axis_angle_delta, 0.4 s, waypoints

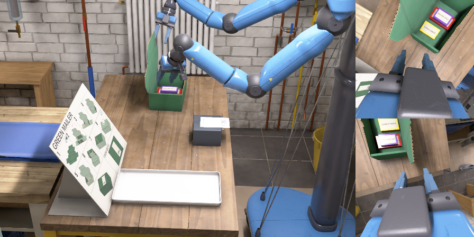R 687 -394 207, 30 43 -85, 96 -13 27, 45. L 661 14 190, 31 -43 -85, -93 -31 -19, 45. Base. Camera 644 1732 1008, -2 -86 -51, -100 2 0

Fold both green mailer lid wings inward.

right position: 0.0 0.0 0.0
left position: 6.8 2.6 1.5; rotation: 0.11 -0.16 -0.98 22.3
base: 0.0 0.0 0.0
